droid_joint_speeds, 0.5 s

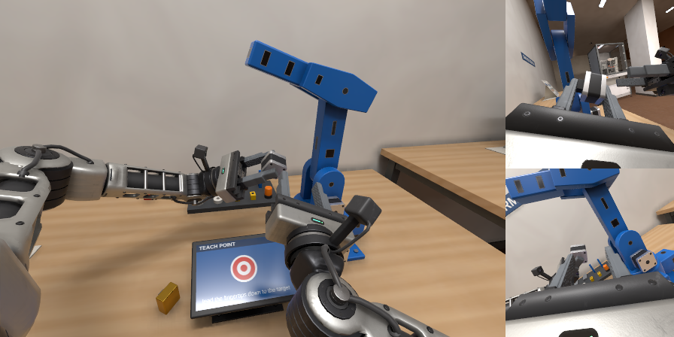R joints 62 0 -82 108 -29 -70 -82, 447 182 249, 85 51 15, 53 -78 -35, 55. L joints 93 70 -119 85 -138 -71 -155, 499 273 246, 34 -85 40, -78 -50 -39, 44. Torso joints 236. Base. Head 35 25. Camera 116 53 442, 74 52 -42, 57 -82 0

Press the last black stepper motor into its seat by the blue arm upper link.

[0.00, 0.00, 0.00, 0.00, 0.00, 0.00, 0.00, 0.50, -0.09, -0.31, 0.11, -0.14, -0.02, -0.23, -0.01, 0.71, 0.000, 0.000, 0.000, 0.000, 0.00, 0.00]
